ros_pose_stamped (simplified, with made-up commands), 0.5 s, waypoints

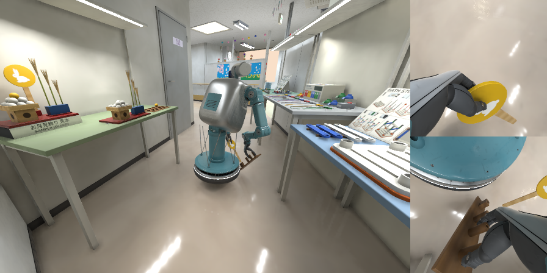R 300 -199 294, 22 -71 -67, 5 70 -72, 75, tips 14 2 125, 21 93 126, 3 91 126. L 421 202 261, 5 -66 -75, -4 -75 66, 3, tips 14 -38 124, 20 -56 125, 3 -56 125. Base. Camera -884 -987 1036, 56 74 -37, 80 -60 -1
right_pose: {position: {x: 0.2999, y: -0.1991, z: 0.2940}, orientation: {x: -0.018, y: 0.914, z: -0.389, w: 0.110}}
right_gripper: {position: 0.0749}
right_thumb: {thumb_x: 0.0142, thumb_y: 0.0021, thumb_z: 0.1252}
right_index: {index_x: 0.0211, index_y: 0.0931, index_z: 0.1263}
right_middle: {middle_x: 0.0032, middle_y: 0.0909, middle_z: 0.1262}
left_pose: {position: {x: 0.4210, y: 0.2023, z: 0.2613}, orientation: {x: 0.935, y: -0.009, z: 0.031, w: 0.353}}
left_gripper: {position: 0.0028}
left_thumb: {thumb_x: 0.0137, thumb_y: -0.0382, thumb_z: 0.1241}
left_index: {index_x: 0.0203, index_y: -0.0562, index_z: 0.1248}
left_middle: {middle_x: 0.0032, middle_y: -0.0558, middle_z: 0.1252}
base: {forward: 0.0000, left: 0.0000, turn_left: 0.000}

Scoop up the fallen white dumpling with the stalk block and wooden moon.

right_pose: {position: {x: 0.2998, y: -0.1987, z: 0.2948}, orientation: {x: -0.016, y: 0.915, z: -0.389, w: 0.111}}
right_gripper: {position: 0.0599}
right_thumb: {thumb_x: 0.0150, thumb_y: 0.0301, thumb_z: 0.1242}
right_index: {index_x: 0.0190, index_y: 0.0803, index_z: 0.1273}
right_middle: {middle_x: 0.0050, middle_y: 0.0747, middle_z: 0.1241}
left_pose: {position: {x: 0.4209, y: 0.2024, z: 0.2616}, orientation: {x: 0.935, y: -0.012, z: 0.030, w: 0.352}}
left_gripper: {position: 0.0000}
left_thumb: {thumb_x: 0.0184, thumb_y: -0.0672, thumb_z: 0.1101}
left_index: {index_x: 0.0196, index_y: -0.0374, index_z: 0.1159}
left_middle: {middle_x: 0.0049, middle_y: -0.0443, middle_z: 0.1191}
base: {forward: 0.0049, left: -0.0071, turn_left: 0.136}
